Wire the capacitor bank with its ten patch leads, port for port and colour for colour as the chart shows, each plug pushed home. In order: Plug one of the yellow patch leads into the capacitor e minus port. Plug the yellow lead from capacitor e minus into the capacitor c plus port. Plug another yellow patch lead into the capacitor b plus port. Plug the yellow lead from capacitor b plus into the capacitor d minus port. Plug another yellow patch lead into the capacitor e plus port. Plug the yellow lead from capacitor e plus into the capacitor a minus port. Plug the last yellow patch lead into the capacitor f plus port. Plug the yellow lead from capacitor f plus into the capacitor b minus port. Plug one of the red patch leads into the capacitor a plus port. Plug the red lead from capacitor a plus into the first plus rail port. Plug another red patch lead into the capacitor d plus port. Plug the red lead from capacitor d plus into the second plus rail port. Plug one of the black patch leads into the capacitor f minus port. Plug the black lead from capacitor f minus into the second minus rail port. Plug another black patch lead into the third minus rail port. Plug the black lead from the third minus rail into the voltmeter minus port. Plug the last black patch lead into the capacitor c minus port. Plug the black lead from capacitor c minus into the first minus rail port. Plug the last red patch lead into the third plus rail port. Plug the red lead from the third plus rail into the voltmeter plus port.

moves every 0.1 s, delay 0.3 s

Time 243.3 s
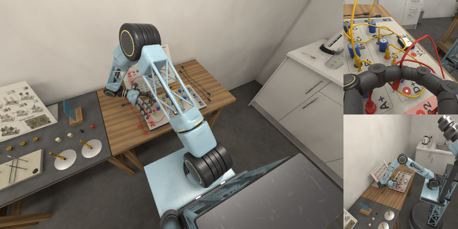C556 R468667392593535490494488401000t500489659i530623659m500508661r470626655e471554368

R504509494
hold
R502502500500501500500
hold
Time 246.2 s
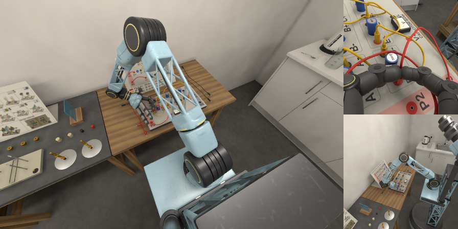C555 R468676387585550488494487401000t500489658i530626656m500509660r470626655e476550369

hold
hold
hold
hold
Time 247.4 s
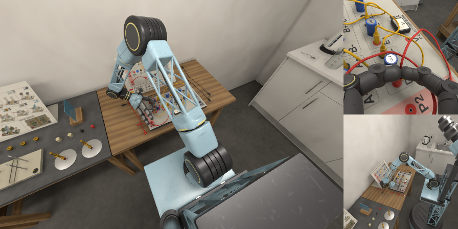C555 R469675387585551488494487401000t500489658i530626656m500509659r470626655e477549369

hold
hold
hold
Rt500496500i500499500m500504501r500498501
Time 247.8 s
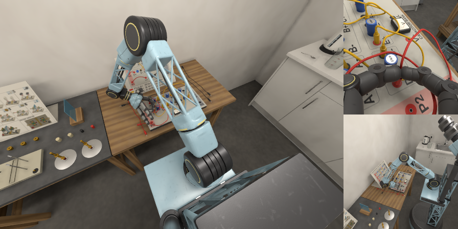C555 R469675387585551488494487401000t500489658i530626656m500509659r470626655e477549369

Rt500492500m500509501
Rt500487501i500501499m500514501
Rt500482502i500502498m500517501
Rt500481504m500510500r500501500
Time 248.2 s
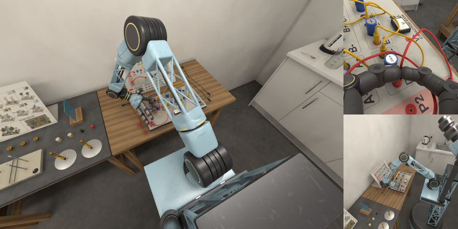C555 R469676387585551488494487401001t500487656i530622659m500511659r470624657e477550369

Rt500483504i500504496m500502500
Rt500489502
hold
Rt500496501m500499500
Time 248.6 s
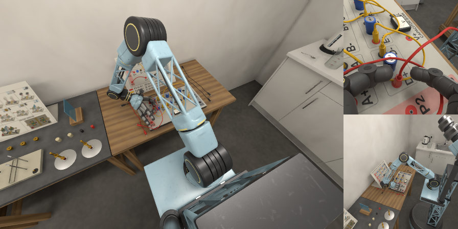C555 R470677386585551489494487401029t500474657i530621660m500525660r470626656e477550369

R500500502t500504499i500503497m500498499r500499501
R499499502499501500500t500510498i500500499m500493497r500497503e504502504
R497498502499501503500t500514496i500497503m500487494r500493506
R494496502500501506500t500514495i500494505m500485493r500491508
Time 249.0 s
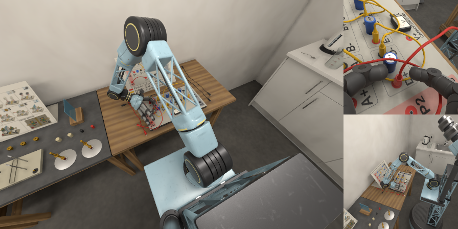C555 R470677386585551489495487401032t500468658i530622660m500523660r470625657e476550369

R490493502501502510500t500509497i500493505m500491496r500492506
R487492502503502513500t500504500i500492506m500498501r500492506
R488490502504502515500i500494504m500502504r500493505
R490491501503501514500t500492504i500509492m500513507r500515487
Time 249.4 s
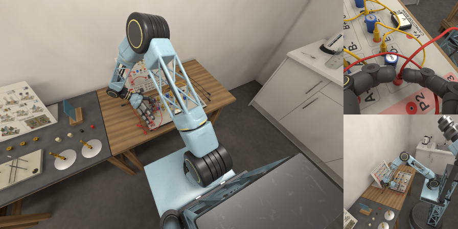C555 R468676387580558489494488401002t500484654i530615665m500509653r470616664e481546368

R492493501502501511500t500491503i500510492m500513505r500518486
R495497501501501507500i500512491
R497498500i500508494r500508493
Rr500502498
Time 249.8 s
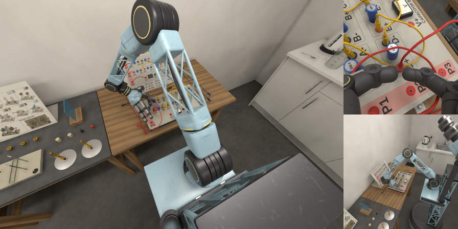C555 R463673387569572490494492400010t500482656i530614665m500515659r470614666e487538365

hold
Ri500501499
R502502500
R505505499
R508508498
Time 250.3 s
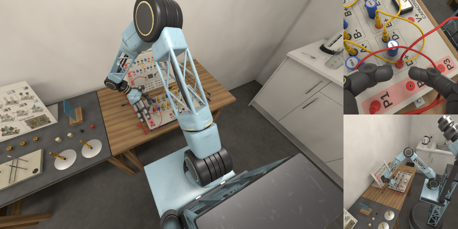C555 R462672387566575490494492400023t500476658i530623658m500522660r470625657e489535363

R510510498
R511510498
R510509498
R507507498
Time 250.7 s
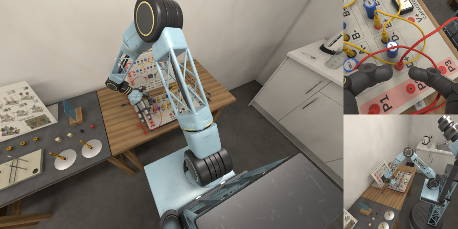C555 R464674387566575490494493400024t500475658i530623658m500522660r470625657e490536364

hold
R501501499
hold
hold
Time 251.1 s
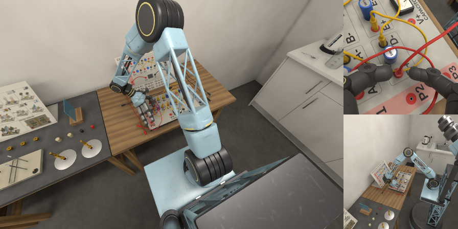C555 R468678386566575490494492400024t500475658i530623658m500522660r470625657e490536365

Rt500501500m500499500
Rt500505500m500496500
Rm500495500
Rt500505500m500495500
Rm500495500
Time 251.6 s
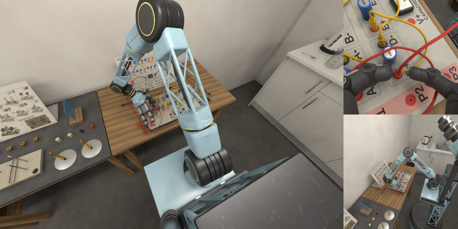C555 R468678386566575490494492400023t500476658i530623658m500522660r470625657e491536365

Rt500503500m500495500
Rt500499500m500495500
R500500500m500495500
Rm500495500
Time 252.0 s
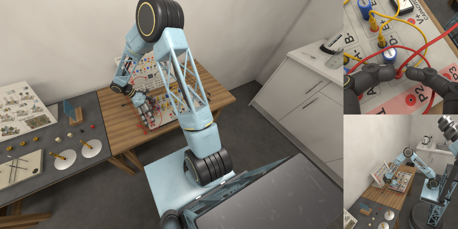C555 R468678386566575490494492400012t500481658i530623658m500516660r470625657e491536365

Rm500498500
Rt500504498i500500499m500495497r500498502
Rt500505498i500498501r500495505
Ri500498502r500493506
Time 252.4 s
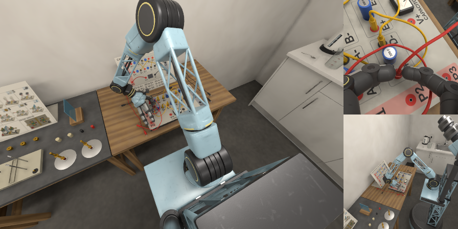C555 R468678386566575490494492400008t500480658i530623658m500511660r470625657e491536365

Ri500499500r500496503
hold
Rt500504498i500505495m500494497r500505495
Ri500506496r500506496
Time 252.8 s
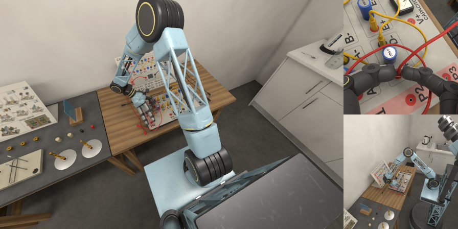C555 R468678386566575490494492400007t500481658i530618663m500511660r470621661e490536365

Ri500506496
Ri500505495r500505496
Ri500507494r500508493
hold
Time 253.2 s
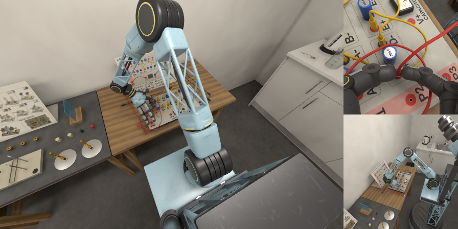C555 R468678386566575490494492400007t500481658i530619662m500511660r470618663e490536365

Ri500505495
hold
hold
hold
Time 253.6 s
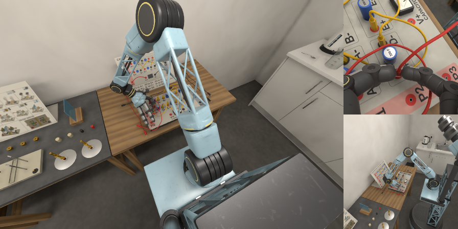C555 R468678386566575490494492400007t500481658i530623659m500511660r470625657e490536365

R500498500
R500495500
R500494500
R500493500
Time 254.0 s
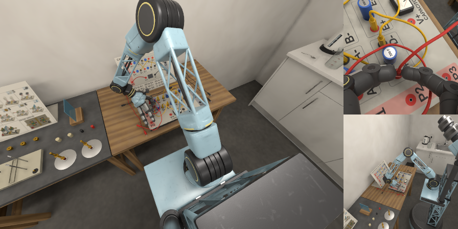C555 R468678386566575490494492400006t500481658i530620661m500511660r470626656e491536365

R500493500
R500493500
R498494500
R495495500
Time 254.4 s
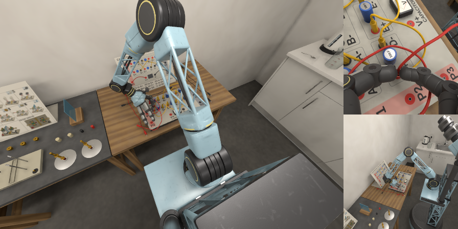C555 R468675386566575490494492400001t500483657i530620661m500507658r470626656e491535364

R492498500
R492501501
R497504500
R503504500
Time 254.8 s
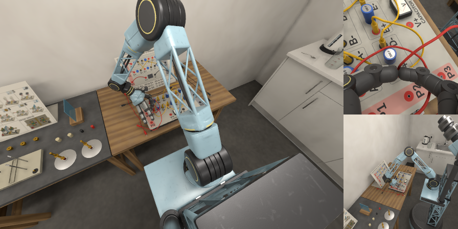C555 R466673386566575490494492400000t500484656i530620661m500506658r470626656e491534363

R508503500
R509501500
R506500499
hold
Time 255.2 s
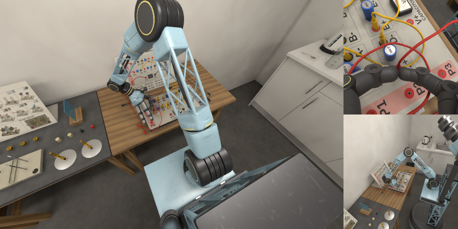C555 R466675386566575490494492400000t500484656i530620661m500506658r470626656e490535364

R501500500
hold
hold
hold
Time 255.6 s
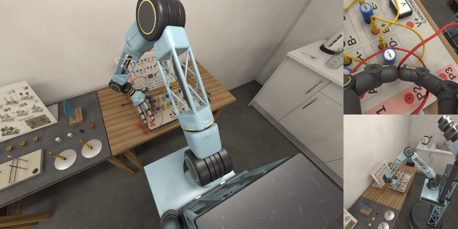C555 R468675386566575490494492400000t500484656i530620661m500505657r470626656e491534363

hold
hold
hold
hold
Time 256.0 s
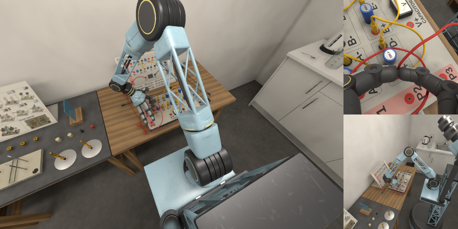C555 R468675386566575490494492400000t500484656i530620661m500505657r470626656e491534363

Rt500499502m500510503r500499501
Rt500496502m500515504
Rt500493501m500520503
Rt500489501m500514501r500499501
Rt500490500
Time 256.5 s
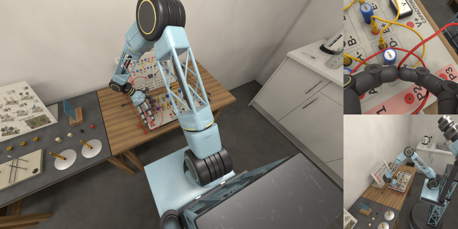C555 R468675386566575490494492400002t500484657i530620661m500510659r470626656e491534363

hold
hold
hold
hold
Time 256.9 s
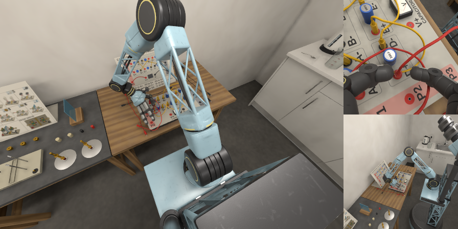C555 R468675386566575490494492400027t500475658i530620661m500526661r470625657e491534363

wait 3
R499499500
R493497501
R488495503
R485495503
R487496503
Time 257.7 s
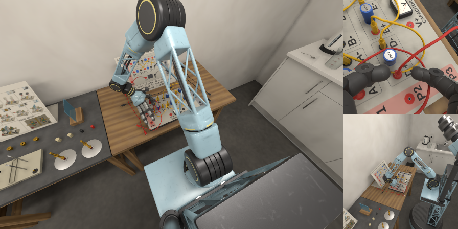C555 R468675386566575490494492400032t500472658i530620661m500526660r470625657e491534363

R492497502
hold
hold
Rt500502500i500504496m500499499
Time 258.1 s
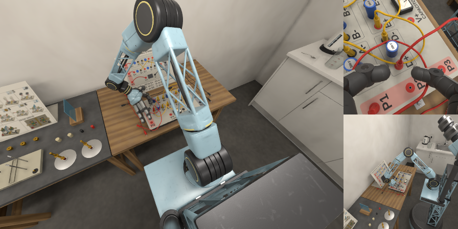C555 R462673387566575490494492400032t500472658i530620661m500527660r470625657e489536363

R501501499500496500500m500498499
R502502498500491500500t500504499i500503498m500495498r500498502
R503504496500485500500t500501500i500505495m500499500r500500499
R504505496500479500500t500503499i500503497m500496498r500499501
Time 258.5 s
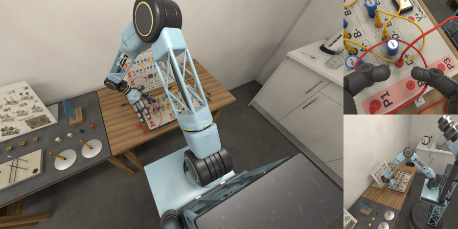C555 R462672387566575491494492400031t500472658i530620661m500526660r470625657e489536363

R505506495500476500500t500500501i500503497m500501501r500502498
R505505495500477500500r500504496
R504504496499482500500r500503497
R502503497499488500500t500499500r500503497
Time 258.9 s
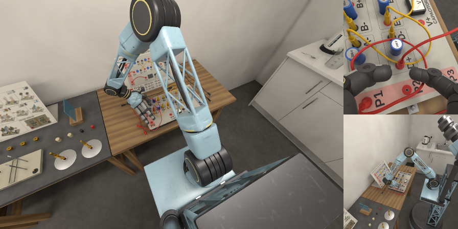C555 R464675386566575509523492403024t500475657i530623658m500522659r470622659e488533359

R501502499500494500500
hold
hold
hold
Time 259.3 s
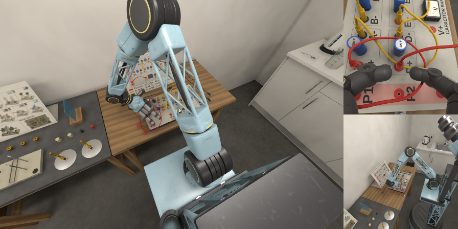C555 R465676385563575521541491409027t500474658i530624657m500524660r470622659e487530357

R502503500
R505506501
R507509502
R507509502e502505507
R506509501
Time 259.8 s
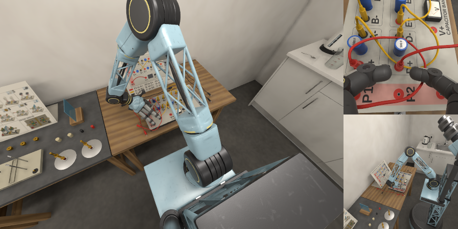C555 R465677385563575521541491409027t500474658i530624657m500524660r470622659e487530357

R505508501
hold
R501501500
R501500500
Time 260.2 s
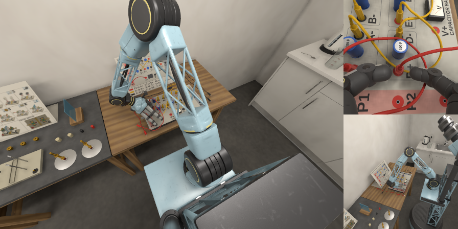C555 R468680386563575521541491409027t500474658i530624657m500524660r470622659e487532359

hold
hold
R500500500
hold
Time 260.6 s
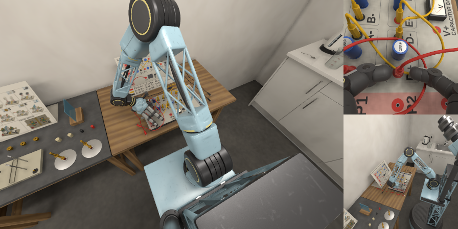C555 R468682386563575521541491409027t500474658i530624657m500524660r470622659e487533360

hold
hold
Rt500504500m500497500r500502498
Rt500505500m500495500
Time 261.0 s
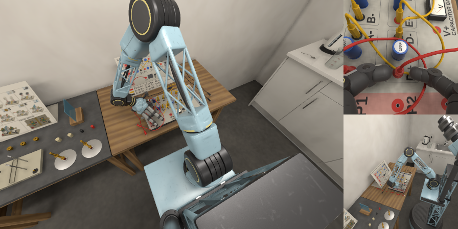C555 R468682386563575521541491409027t500474658i530624657m500524660r470622659e487533360

Rt500505500
Rt500504500m500495500r500503497
Rt500503500m500495500
Rt500503500m500495500
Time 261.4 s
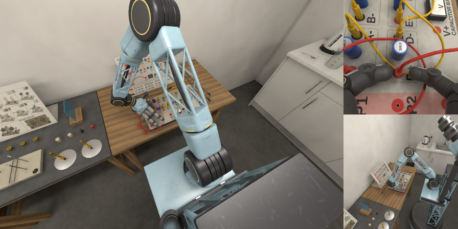C555 R468682386563575521541491409023t500476658i530624657m500522660r470622660e487533360

Rt500503500m500495500
Rt500504500m500495500
Rt500499499m500495500
Rt500502498m500496498
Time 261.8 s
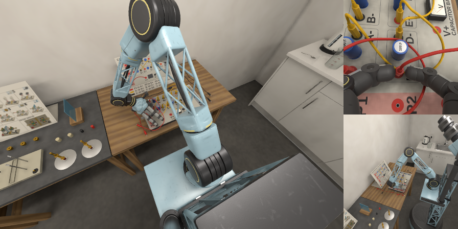C555 R468682386563575521541491409013t500480658i530624657m500516660r470621660e487533360

Rt500509495i500495505m500487492r500501499
Rt500515492i500493506m500479486r500497502
Rt500516491i500493506m500477484r500493505
Rt500516491i500490508m500477485r500492506
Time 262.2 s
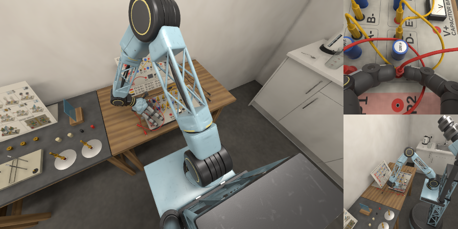C555 R468682386563575521541491409009t500480658i530624657m500513660r470621661e487533360

Ri500494505m500477485r500492506
Ri500495503r500493505
Rt500517490i500497502m500477484r500493505
Ri500496502m500476484
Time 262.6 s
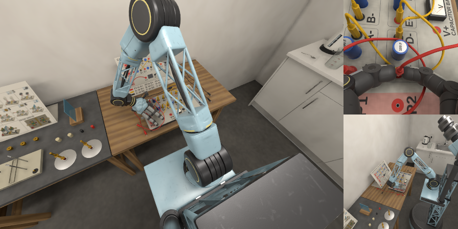C555 R468682386563575521541490409006t500482658i530614666m500511659r470616664e487533360

Ri500495503
Ri500503497r500501499
Ri500514490r500510492
hold
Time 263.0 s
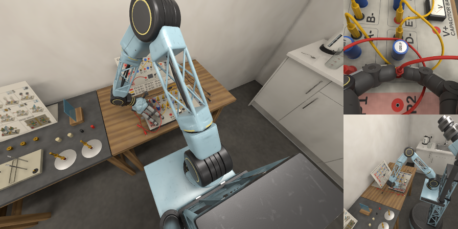C555 R468681386563575520541489409006t500482658i530609670m500511660r470614666e488533360

Ri500513490r500511491
Ri500509492
Rr500500499
Rr500498502
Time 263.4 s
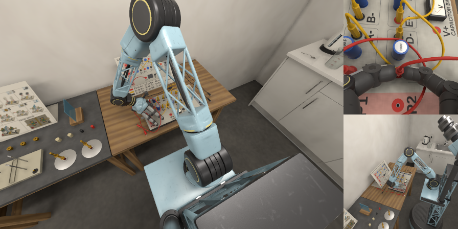C555 R468682386563575521541490409005t500482658i530619662m500511660r470621660e487533360

hold
hold
hold
R500497500
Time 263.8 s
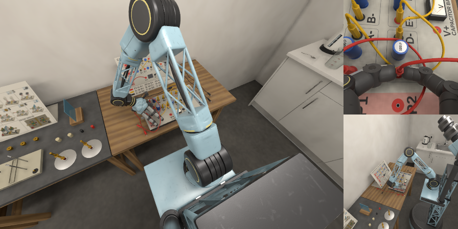C555 R468682386563575521541491409005t500482658i530626656m500511660r470620661e487533360

R500495500
R500492500
R500492500
R500492500
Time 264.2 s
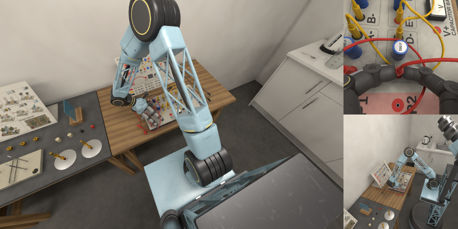C556 R468681386563575521541491409005t500482658i530626656m500511660r470621661e488533360

R501493500
R501493500
R500493500
hold
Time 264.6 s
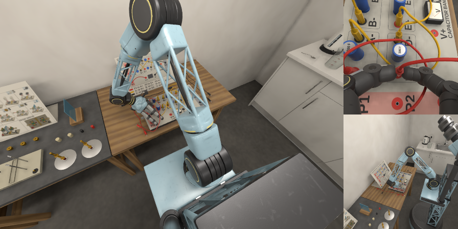C555 R468678386563575521541491409005t500482658i530626656m500511660r470621661e489531358

hold
hold
hold
hold
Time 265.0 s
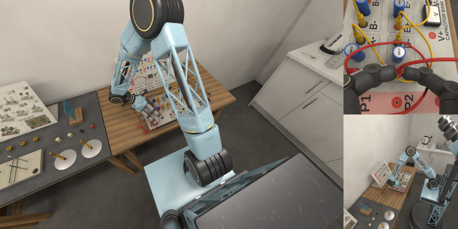C555 R468676386563575521541491409005t500482658i530626656m500511660r470621661e490529357

R500503500
R500506500
R500508500
R500508500
R500507500
R500506500
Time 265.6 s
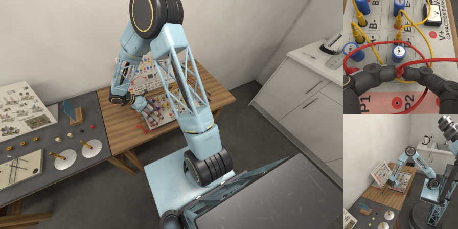C555 R468677386563575521541491409005t500482658i530626656m500511660r470621661e489530357

R500505499
R501506499
R501508500
R500507500
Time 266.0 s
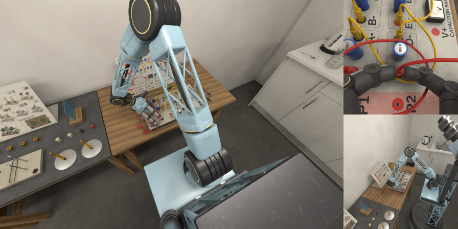C555 R468680386563574521541491409005t500482658i530626656m500511660r470621661e488532359

R500508499
R500509499
hold
R502508500r500496503
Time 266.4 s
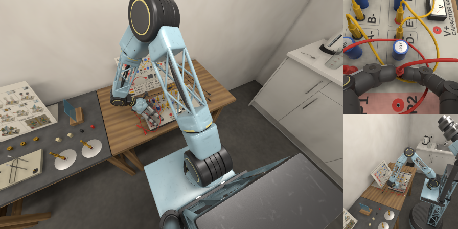C555 R468682387563574522541492409005t500482658i530626656m500511659r470621661e487533360

R501508500r500494505
Rr500493506
Rr500492506
R501506498r500493505
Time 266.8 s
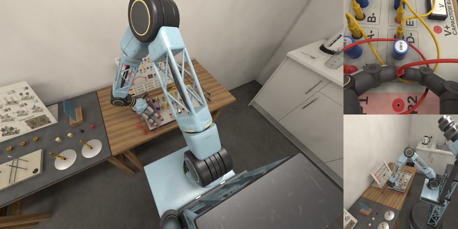C555 R468682387563575521541491409006t500483657i530626656m500511659r470621660e487533360

Rr500495504
R501505499
hold
hold
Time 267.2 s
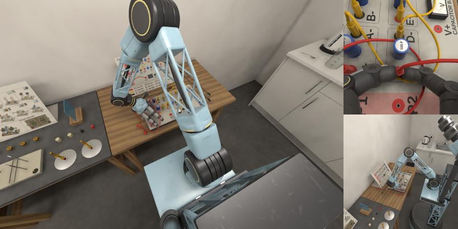C555 R468683386563575520541490409005t500482658i530626656m500511659r470621660e487534361

R501503500t500499500i500499501m500507501r500502498
R501501501t500495501m500512501
R501499501t500490502m500517501r500503497
R500497501t500486501m500516500r500504496
R497494499t500486501m500507500
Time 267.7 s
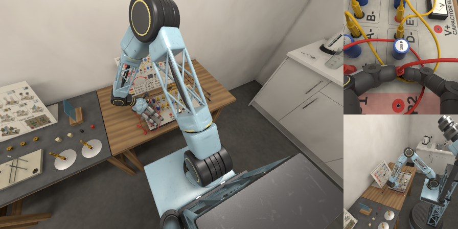C555 R468683387563575520541490409011t500482657i530625656m500516659r470622659e487534360

R493491497t500489500m500501500r500501499
R487486495t500497499m500498500
R483482494500501502500t500495501m500497499r500499501
R481480494499505508500t500504499i500495505m500488495r500495504
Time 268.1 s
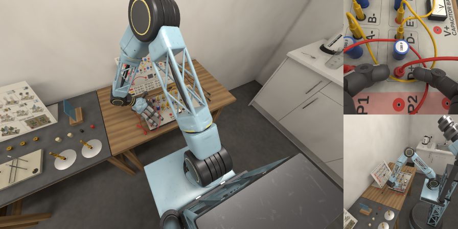C555 R468681386563575521541491409037t500469658i530625657m500529660r470626656e487533359

R483479496498509514500t500514494i500493506m500476489r500493506
R484476498497513520500t500500499i500501499m500502502r500501500
R483474497497516524500t500499501m500510505e546472486
R482474493497519527500t500498502i500504496m500505505
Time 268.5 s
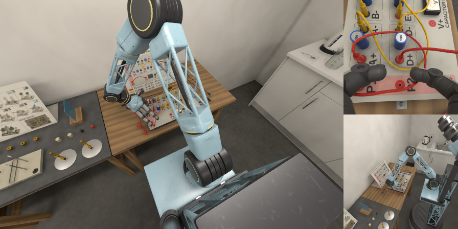C555 R461674384558579518538493408031t500467658i530623659m500521657r470623658e489529356

R483477488497520527500t500501502i500502498m500506502
R485483483497519524500
R486491479497516520500t500501500
R485502474497509516500
